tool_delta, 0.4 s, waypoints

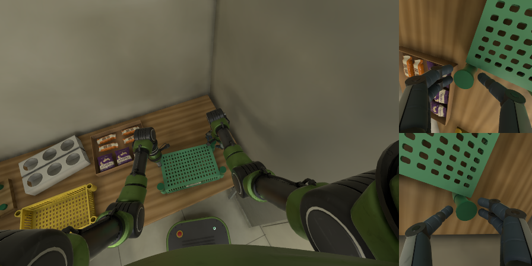R 81 921 479, -19 96 19, -67 -27 69, 46, tips 0 -32 145, 12 31 146, -12 31 147. L -239 920 388, -16 95 27, 46 32 -83, 45, tips 0 31 145, 12 -31 147, -12 -31 147. Base. Camera 1021, 0 86 51, 100 0 0

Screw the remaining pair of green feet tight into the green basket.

R498500500501534376499t500501500i500501500m500500500 L502499499499461379501t500500500i500500500m500500500 B500500500
